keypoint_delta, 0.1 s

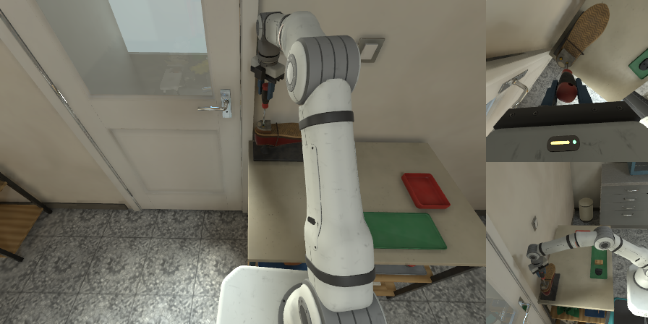R 82 477 719, 2 100 4, 69 2 -73, 33. Base. Head 5 50. Camera 820, 0 77 64, 100 0 0

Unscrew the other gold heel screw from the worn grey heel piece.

R503505500491501472503500528 B500500500 E500499
